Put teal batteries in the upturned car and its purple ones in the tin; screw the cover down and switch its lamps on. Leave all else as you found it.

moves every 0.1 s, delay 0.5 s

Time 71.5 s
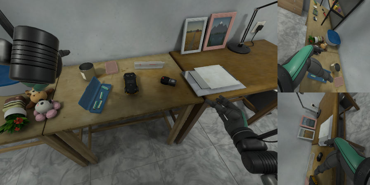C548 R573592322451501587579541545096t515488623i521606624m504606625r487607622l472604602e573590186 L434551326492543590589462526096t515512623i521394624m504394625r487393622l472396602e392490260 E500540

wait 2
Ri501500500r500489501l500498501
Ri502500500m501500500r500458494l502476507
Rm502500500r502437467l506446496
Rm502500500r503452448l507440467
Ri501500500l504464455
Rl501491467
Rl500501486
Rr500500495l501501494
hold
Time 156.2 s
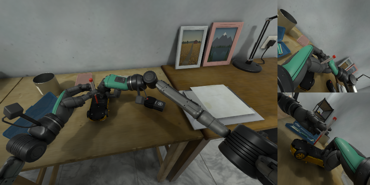C542 R463590345443582507419442511000t521544580i517550625m506543575r490540566l478539560e568573282 L461570331585496552552497415006t515464624i524442626m506442625r490457556l478458551e409597209 E494525

L500502500
hold
hold
L500502501500499500500
L500502500500497500500
L501502500499495500500
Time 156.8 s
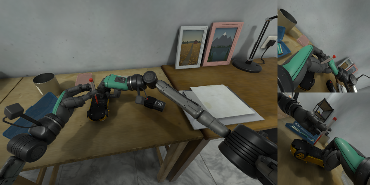C542 R463591345443582507419442511000t521544580i517551625m506543575r490540566l478539560e568573282 L461571331585496552552497415006t515464624i524442626m506442625r490457556l478458551e409597209 E494525

L501502500499495500500
L501502500500495500500
L500503500500495500500
L500503500499494500500
L501503500499494500500
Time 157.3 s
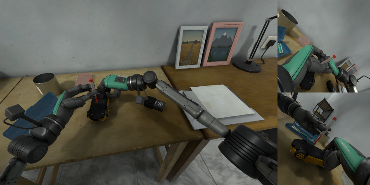C542 R464591345443582507419442511000t521544580i517551625m506543575r490540566l478539560e568573282 L461571331584496554554498416006t516464624i524442626m506442625r490457556l478458551e411598208 E494525

L501503500500495500500i498508497m500507497
Ri499500500 L501503500500495500500
L500503500499495500500e519504496
Ri500499499 L500503500499495500500
Ri500497498 Le509501498
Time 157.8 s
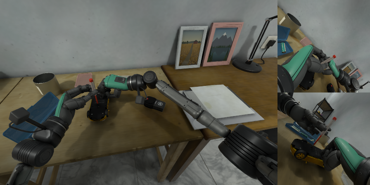C542 R464591346443582508419442511000t521544580i517551625m506543575r490540566l478539560e568573282 L461571331579496562562497421006t516464624i524442626m506442625r490457556l478458551e422602205 E494525

hold
Ri500499499
hold
L500503501499499500500
hold
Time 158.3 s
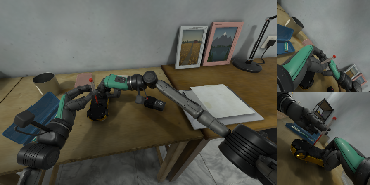C542 R464590345443582507419442511000t521544580i517551625m506543575r490540566l478539560e568573282 L461570331573496568568498427006t516464624i524442626m507442626r490457556l478458551e432604203 E494525

hold
hold
hold
hold
L500502504496500499500e495500506
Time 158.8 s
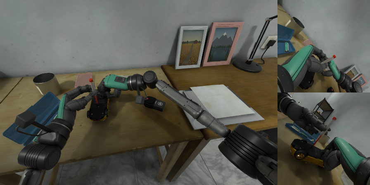C542 R463590345443582508419442511000t521544580i517550625m506543575r490540566l478539560e568573282 L461570331573496569569497427006t516464624i524442626m507442626r490457556l478458551e433604203 E494525

Ri499500500 L500501507493502499500t499487496
L499501508494512499500
L497501505498521499500
Ri500498499 L494502498506517500500
Ri500497498 L496503491513506501500
L502503490511495501500
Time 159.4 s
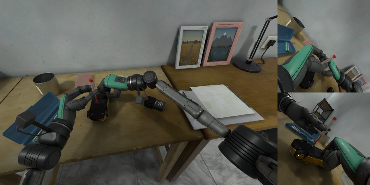C542 R463590345443582508419442511000t521544580i517550625m506543575r490540566l478539560e568573282 L461570331573497569569496427006t516464624i524442626m507442626r490457556l478458551e433604204 E494525

Ri500498499 L503502495504489500500
L501501502497493500500e537514494
Ri500498499 L498501507493501500500
L498501506494504500500
hold
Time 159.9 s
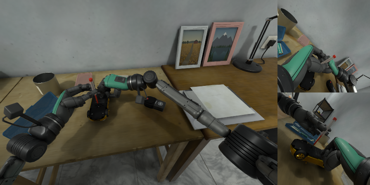C542 R464590345443582508419442511000t521544580i517550625m506543575r490540566l478539560e569573282 L461571331585494552552499415007t516464624i524442626m507442625r490457556l478458551e409597208 E494525

R500505499i500499499
hold
Ri500500499
hold
L500501503497500500500
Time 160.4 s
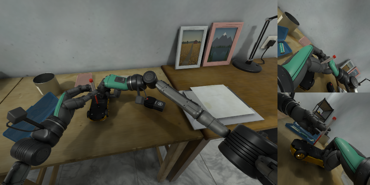C542 R463591345443582508419442511000t521544580i517550625m506543575r490540566l478539560e568573282 L461571331582496557557498418007t516464624i524442625m507442625r490457556l478458551e417601206 E494525

L500501506494500499500
Ri500501500 L499501506493504499500
L499501505496511499500
L498501500503512500500
L497502494511507501500
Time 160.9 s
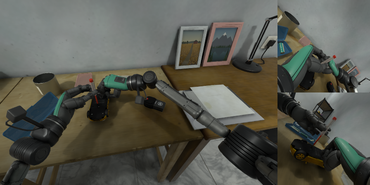C542 R463590345443582508419442511000t521544580i517550625m506543575r490540566l478539560e568573282 L461571331582496557557497418007t516464624i524442625m507442625r490457556l478458551e417601206 E494525

L500502490513498501500
L503502492508489500500
Ri499501500 L503502499499487499500
L500500508489491499500
L498500511486501499500e514507515
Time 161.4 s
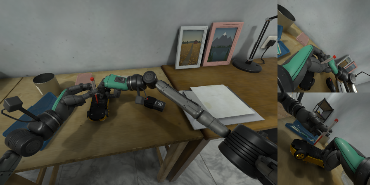C542 R463590345443582508419442511000t521544580i517550625m506543575r490540566l478539560e568573282 L461571332588497547547494412007t515464624i524442625m506442625r490457556l478458551e406595211 E494525

L498500509491511499500
L498501501502513500500
L497501493511508501500
L500502490513498500500
L503502492509489500500
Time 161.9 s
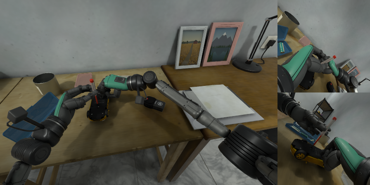C542 R463591345443582508419442511000t521544580i517551625m506543575r490540566l478539560e568573282 L461571332582497558558495418007t515464624i524442625m506442625r490457556l478458551e421602206 E494525

Ri499502500 L502502498501489499500
L499501504494497499500
L498500506493503500500
L498500504496503500500
hold
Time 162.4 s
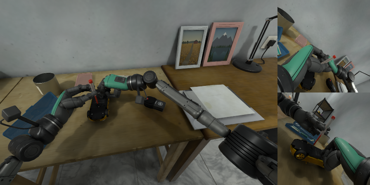C542 R464590345443582508419442511000t521544580i517550625m506543575r490540566l478539560e568573282 L462571330587493549549502413007t515464624i524443625m506442625r490457556l478458551e407596208 E494525

hold
Lt500486495i499506498
Lt500483493i499508497m499508496
L500502500t502474488i498512495m499512494
R500506500 Lt502472487i497514494m499513493
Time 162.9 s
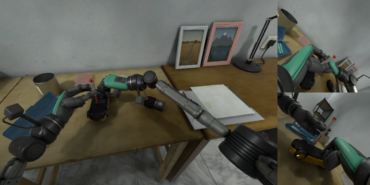C542 R463590345443582508419442511000t521544580i517550625m506543575r490540566l478539560e568573282 L461571331585496553552497415007t515464624i524443625m506442625r490457556l478458551e418601207 E494525

Lt502472487m499514493
L500502501
hold
hold
hold
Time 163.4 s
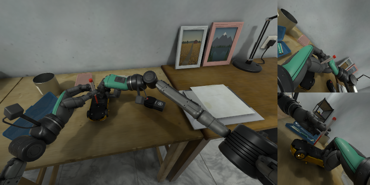C542 R463590345443582508419442511000t521544580i517551625m506543575r490540566l478539560e568573282 L461571331585496553552497415006t515463624i524443625m506442625r490457556l478458551e417601207 E494525

hold
hold
hold
Ri500500499 L501502500500497500500
L501502499500494500500
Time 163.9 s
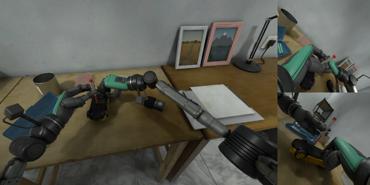C542 R464590345443582508419442511000t521544580i517551625m506543575r490540566l478539560e568573282 L461571331585496553552497415005t515463624i523442625m506442625r490457556l478458551e417601207 E494525

L502503499500493500500
L501503499500492500500
L501503500499492500500e531505493
L501503500499492500500
L501503500500492500500e528503493
L501503499500491500500e529502493
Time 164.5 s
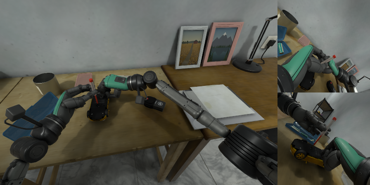C542 R464590345443582508419442511000t521544580i517551625m506543575r490540566l478539560e568573282 L461571331583496556556497417005t515463624i523442625m506442625r490457556l478458551e422602206 E494525

L502503499500491499500
L502503500500492499500t501474489i498516494m499515492e529499494
L501503501500495500500
hold
L499503500499499500500
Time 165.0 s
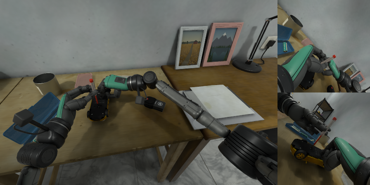C542 R463591346443582508419442511000t521544580i517551625m506543575r490540566l478539560e568573282 L461571331575496566566498425005t516462624i523442625m506442626r490457556l478458551e437605203 E494525

hold
hold
hold
hold
Le492500500
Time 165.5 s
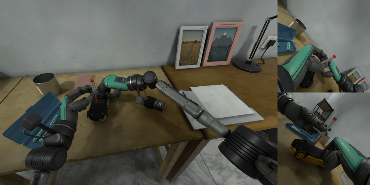C542 R463591345443582508419442511000t521544580i517551625m506543575r490540566l478539560e568573282 L462571331568495573573497432005t516462624i526442626m506441626r490457556l478458551e446605201 E494525

Le479500500
Le469500501
Le466498503
Le465497504
Le465495505
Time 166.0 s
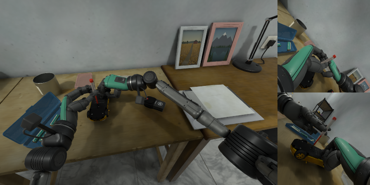C542 R463591345443582508419442511000t521544580i517551625m506543575r490540566l478539560e568573282 L462571331568496573573497432005t516462624i526442626m506441626r490457556l478458551e447605201 E494525

Le464493506
L499503502e464490507
Le463488509
L500503501500498500500e479493506
L501503500500495500500
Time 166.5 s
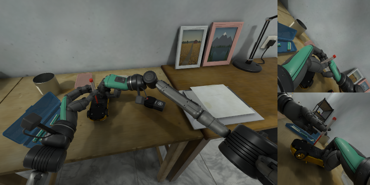C542 R463590345443582508419442511000t521544580i517551625m506543575r490540566l478539560e568573282 L462571331568496574573497432005t516462624i526442626m506441626r490457556l478458551e433604202 E494525

L502503500500493500500
L502503500499492500500
L502503500499492500500
L502503500500493500500
L501503500500495500500
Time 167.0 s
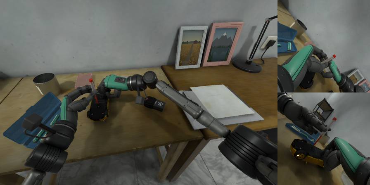C542 R464591345443582508419442511000t521544580i517551625m506543575r490540566l478539560e568573282 L461571331566495575575497434005t516462624i526442626m506441626r490457556l478458551e416600206 E494525

hold
Ri500500499
hold
hold
R499505500 L501500501t501475489m499514493
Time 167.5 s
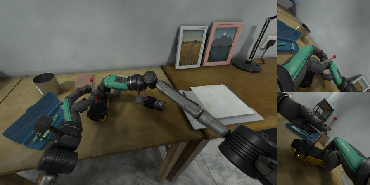C542 R463590345443582508419442511000t521544580i517551625m506543575r490540566l478539560e568573282 L462570331556495582582497443005t516463624i526442626m506442625r490457556l478458551e427604204 E494525

R499503500 L501496501t500478491i495513494m499512494
R499496500 L500493501t500481492i496512495m500511494
R500487499 L500490500500501501500t501482493i497511496m500511495
R502477499 L500489500500503501500t502483494i498510497m500510496
R506471499500501500500i500502500 L500487500500504501500i498509497m499509496
R522470497500505501500i500501500 L499488500500504502500t502484494
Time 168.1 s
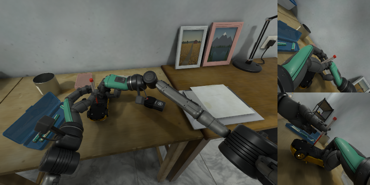C542 R463590345443582508419442511000t521544580i517551625m506543575r490540566l478539560e568573282 L461570331555495583583497445005t516463624i526443626m506442625r490457556l478458551e430604204 E494525

R539470496501509502500i500501500e544491490 L499488500500504502500i498508496m499508496
R550471494501511503500i500501500e553490483 L500488500500505502500
R552472493501511503500i500501500 L500488499499505502500t502484495i498508497
R551474493500511503500i500501500 L499488500499504501500
R551474494500511503500i500501500 L499489500499504501500e480492510
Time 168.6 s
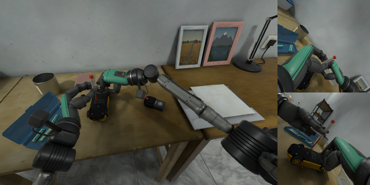C542 R464583345443582507419443511000t521544580i517547624m506543575r490540566l478539560e570570283 L462566331558496581581497442006t515464624i524443626m506442625r490457556l478458551e425603207 E494525

R552474494500511503500i500501500 L500489500500504501500e479491510
R553475494501511503500 L500490500500504502500e481491509
R554478492501513503500i500501500 L500493500500503501500e490494506
R555482490501516503500 Le496497502
R555486488501518502500
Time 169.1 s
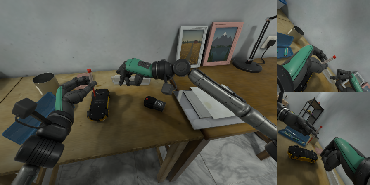C542 R487568343442579520424439524000t521543580i518545623m506543575r490540566l478539560e594565275 L462560331564499577577499436006t515465624i524443625m506443625r490457556l478458551e416600212 E494525

R553489487502519502500
R545492488502516502500i499500500
R536494491501513502500
R530495494501511501500i500502501
R528496493501510501500
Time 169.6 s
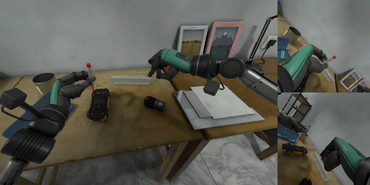C542 R514556339444576534435435539000t521543580i518545623m506543575r490540566l478539560e615554256 L462556331568500573573500432006t515465624i524443625m506443625r490457556l478458551e409597215 E494525

R528496492501510501500i500502501 L500499500
R528495492501511501500i499502501e502495470
R528494493501512502500
R525496494501510502500 Li498508497m500507497
R515497496
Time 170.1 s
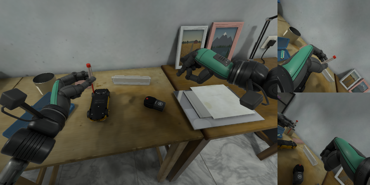C542 R536552334454573550450432553000t521544580i518545624m506543575r490540566l478539560e626531234 L462556331568500573573500432006t515465624i524443625m506443625r490457556l478458551e408597215 E494525

hold
hold
hold
L509501499494503507500
L519503497488507514500
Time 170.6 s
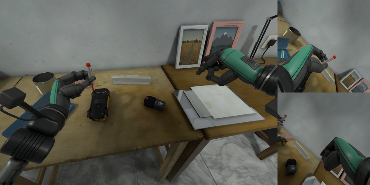C542 R550549331461571559461429559000t521544580i517548624m506543575r490540566l478539560e627526220 L462556331568500573573500432006t515465624i523443625m506443625r490457556l478458551e408597215 E494525

L525504497484509518500
L525505497484509519500
L524503495484510519500
L523504492485510519500
L522505491488512519500
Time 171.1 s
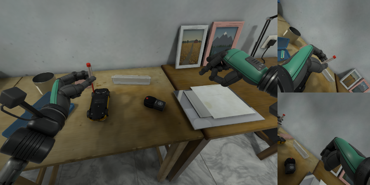C542 R551549330462571560462429560000t521544580i517548625m506543575r490540566l478539560e627526218 L463556331569504572572501431006t515464624i523443625m506442625r490457556l478458551e407596217 E494525

L520507493491515519500
L516508496494517519500
L513509497497519518500e491481515
L511510497500520516500e489482509
R500499500 L509510498502520515500
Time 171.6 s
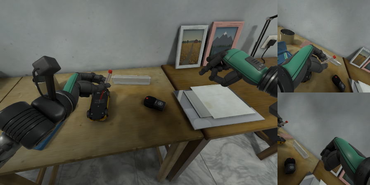C542 R551549330462571560462429560000t521544580i517548625m506543575r490540566l478539560e627526218 L475560327571544555560503420006t515464624i523443625m506443625r490457556l478458551e399586236 E494525

L508510498502521514500
L507510499503521514500
L507510499503521513500
L508511498503521513500
L508510498503521514500
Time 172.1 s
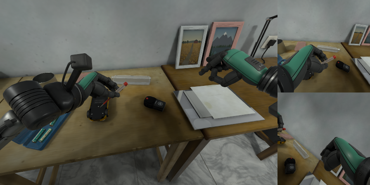C542 R551549330462571560462429560000t521544580i517548625m506543575r490540566l478539560e627526218 L483566324565570530532511406006t515464624i523443625m506443625r490457556l478458551e397578246 E494525

L508511498504521514500
L508511498504522514500
L508511497503522513500
L508511497503521513500
L508512497503521514500
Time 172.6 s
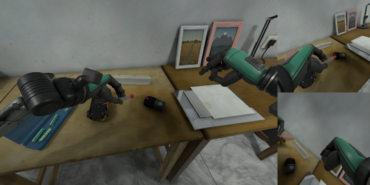C542 R551549331462571560462429560000t521544580i517548625m506543575r490540566l478539560e627526218 L487572322554584511492518402006t515464624i523443625m506443625r490457556l478458551e394572249 E494525

L509512497504521514500
L509511497504521514500t502484494i499507497
L509512497503521514500
L509514497503521513500
L508517497503518512500e510494512
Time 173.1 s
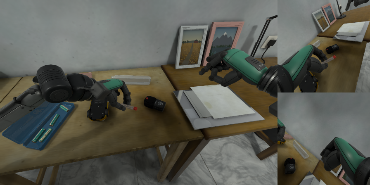C542 R551549331462571560462429560000t521544580i517548625m506543575r490540566l478539560e627526218 L490579320534594500452517414006t515464624i523443625m506443625r490457556l478458551e396568255 E494525

L506519497502515510500
L503519499502509506500
L502520499501505503500
L500520499
L500518500500500500500
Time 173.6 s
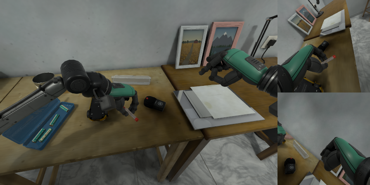C542 R551549331462571560462429560000t521544580i517548625m506543575r490540566l478539560e627526218 L494586319510600498421506439006t515464624i523443625m506442625r490457556l478458551e401565263 E494525

L500511500
L500504500
hold
hold
hold
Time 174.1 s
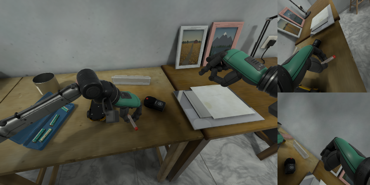C542 R551549331462571560462429560000t521544580i517548625m506543575r490540566l478539560e627526219 L495596318499600500412499452006t515464624i523443625m506442625r490457556l478458551e404566265 E494525

hold
L500499499
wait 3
L500501500
L500502500
hold
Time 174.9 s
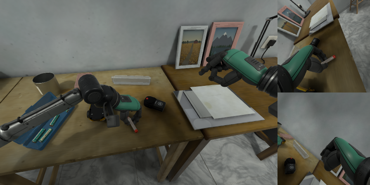C542 R551549331462571560462429560000t521544580i517548625m506543575r490540566l478539560e627526219 L495599318500600500413500451006t515464624i523443625m506442625r490457556l478458551e404567264 E494525

hold
hold
L500500499
L500501500
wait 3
L500500499
L500501499
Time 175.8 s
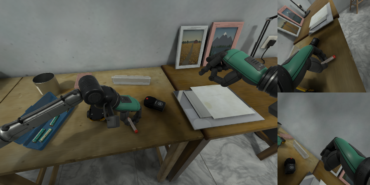C542 R551549331462571560462429560000t521544580i517548625m506543575r490540566l478539560e627526219 L495599318500600500413500451006t515464624i523443625m506442625r490457556l478458551e404567264 E494525

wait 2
Lt500492498i500504499m500504499
Lt500501500i500501500m500501500
Li500499500m500499500
Lt500501500i499498500m500498500
L499501500t500502500i500497500m500498500
Lt500503500i500497500m500497500
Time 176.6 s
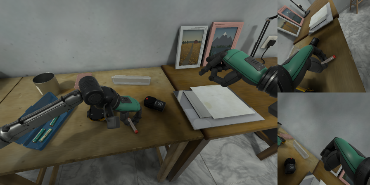C542 R551549331462571560462429560000t521544580i517548625m506543575r490540566l478539560e627526219 L495600318500600500413500451006t515464624i523442625m506442625r490457556l478458551e404567264 E494525

Lt500507500i500494500m500493500r500502503l500501503
Lt500508500i500493500r500503504
L500500500t500507500i500494500m500494499r500502507l501502506
Lt500505500i500495500
Lm500499500r500501503l500500503
Lt500499500i500499500r500500503l500500503
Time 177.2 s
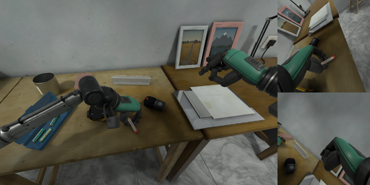C542 R551549331462571560462429560000t521544580i517548625m506543575r490540566l478539560e627526219 L495600318500600500413500451011t515466624i523439625m506440625r490457556l478458551e404567264 E494525

Lt500492499i500503500m500503500r500500501l501500501
Lt501485497i500507499m500506498r500499498l501500498
Lt501485497i499507499m500506498r500500497
Lt501490497i499506498m500505498r500500497l501500497
Lt500498500i500502500m500502500r500500497l501499498
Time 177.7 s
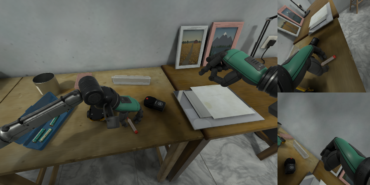C542 R551549331462571560462429560000t521544580i517548625m506543575r490540566l478539560e627526219 L495600318500600500413500451027t515474624i523432625m506432625r490460563l478461557e404567264 E494525

Lt499507502i501498501m500498501l500500498
Lr500499498l500499498
L500499500r500499500l499500500
L500492500t500506501i500498500m500498501r500500504l500501503
L499484500t500505501l500501503
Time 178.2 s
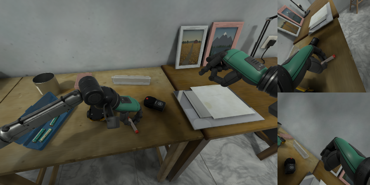C542 R551549331462571560462429560000t521544580i517548625m506543575r490540566l478539560e627526219 L495600318500600500413500451008t516461622i523438624m506438623r490460562l479461556e404567264 E494525

L496472502r500500502
L493464504r500500502l500500502
L489458506
L488459505r499500502l500500502
L492471504
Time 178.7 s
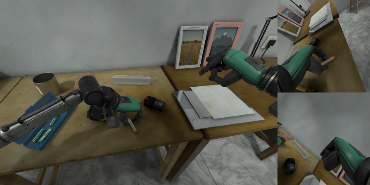C542 R551549331462571560462429560000t521544580i517548625m506543575r490540566l478539560e627526219 L495599318500600500413500451017t515468624i524436625m506436625r490459561l478460555e404567264 E494525

Lr500500501
L500499500
hold
hold
hold
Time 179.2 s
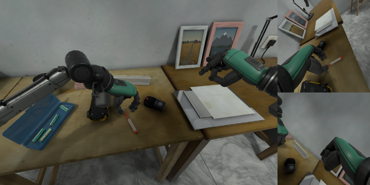C542 R551549331462571560462429560000t521544580i517548625m506543575r490540566l478539560e627526219 L491582320499600500413500451022t515472624i524435625m506435625r490459565l478461558e403561267 E494525

hold
Lt500504501i500494502m500503498
Lt500516502i498482503m499515486
Lt500526501i495470501m499523467
Lt500533498i493470497m500517461
Lt500525497m501506470
Li496490497
Lm500500495
